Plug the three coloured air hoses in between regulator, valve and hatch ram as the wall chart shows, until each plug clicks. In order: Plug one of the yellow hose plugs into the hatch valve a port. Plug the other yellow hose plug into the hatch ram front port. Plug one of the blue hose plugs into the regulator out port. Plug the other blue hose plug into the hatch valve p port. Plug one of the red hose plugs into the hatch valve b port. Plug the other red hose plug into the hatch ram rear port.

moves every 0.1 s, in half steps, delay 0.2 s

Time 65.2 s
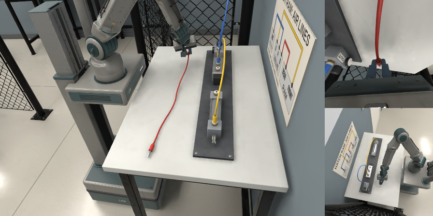C541 R522658546519583553402519507013e477537478

R512466466474478485500
R513472464474478485500
R513478462473478484500
R514482460473478484500
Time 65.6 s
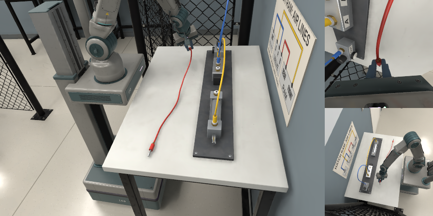C541 R524649540522589540405529486013e463526495

R516482459473478484500
R515486457473478484500
R515488457473478484500
R515488457474478485500
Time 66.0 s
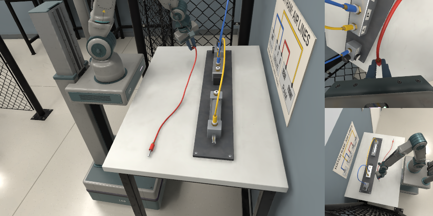C541 R527645532527593526413535464013e456523501

R515488457474478485500
R515488457473478484500
R515490457473478484500
R517490456473478484500
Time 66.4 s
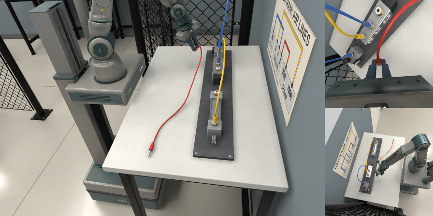C541 R530642522535593512427535442013e451521504

R519490456473478484500
R520490458473478484500
R522492459473480484500
R525496460473480484500
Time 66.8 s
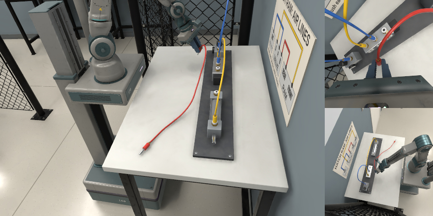C541 R534640513545589501442530424013e449521507

R529498461473478484500
R532500464473478484500
R533502468473478484500
R537504473473478484500
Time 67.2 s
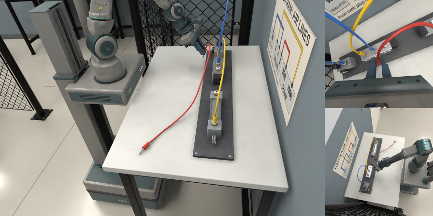C541 R539640504555583492458520411013e451523517

R540506474474480485500
R540508476479484488500
R536508482484486489500
R528506484489492493500
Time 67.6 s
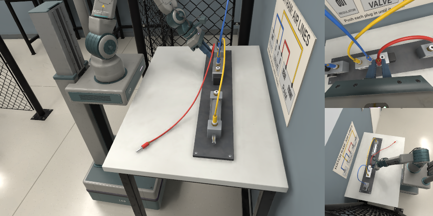C541 R546641499564576488473507404013e456527527

R520504489494496496500
hold
R502502499
R500500500
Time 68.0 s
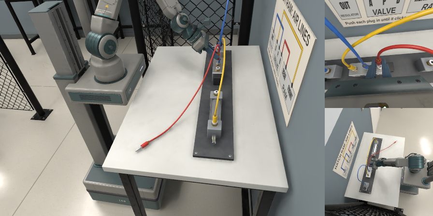C541 R552642496569571486480500402013e463533534

hold
hold
hold
R498506501499500498500
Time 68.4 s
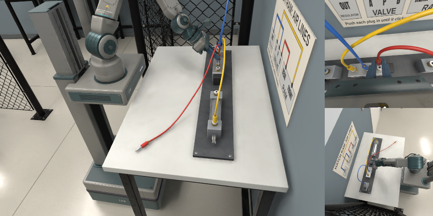C541 R552642496569571486480500402013e463533534

R498512501499500496500
R499518503499500496500
R499524503499500496500
R500526500499500496500
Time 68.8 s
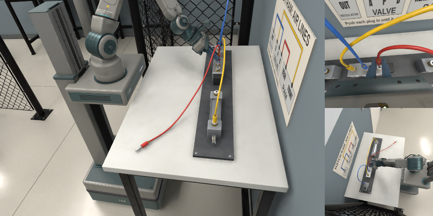C541 R552644496571569486480500402013e464535537

R499528498
R500528500
R500530500
R502534499
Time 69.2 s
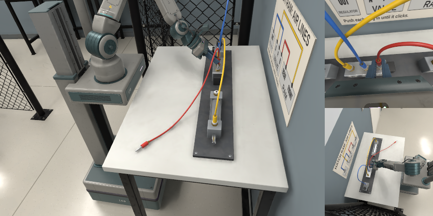C541 R552649496572568485480500402013e469540542

R500534500
R501538502
R501528502
R500516500
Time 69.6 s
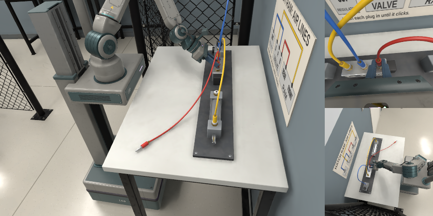C541 R552653496573566485480500402014e472544544

R500508500
R500502500
R500498500
R498496501
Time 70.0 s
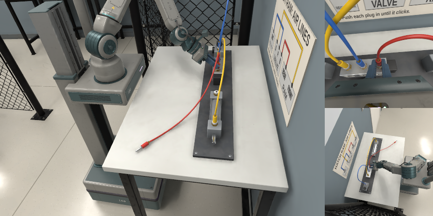C541 R552654496573567485480500402013e472544544

hold
R498496501
hold
R498496501500500500511
hold
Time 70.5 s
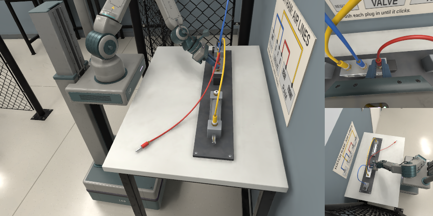C541 R552654496572568485480500402013e472543543

hold
hold
hold
hold
R492494501
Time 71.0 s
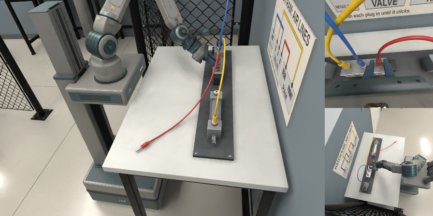C541 R552653496572568485480500402024e471543543

R482484502499500503500
R469470502496498506500
R457460498491496511504
R448450490487494519500
R443444481483492525503
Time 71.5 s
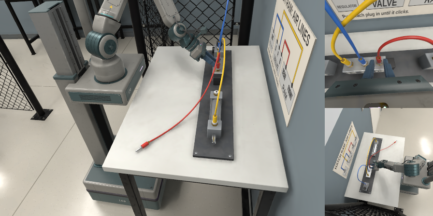C541 R549650496571569485480498402024e467539541

R443444468480492530500
R446448459479492532504
R449450448479492532500
R448454439479494532503
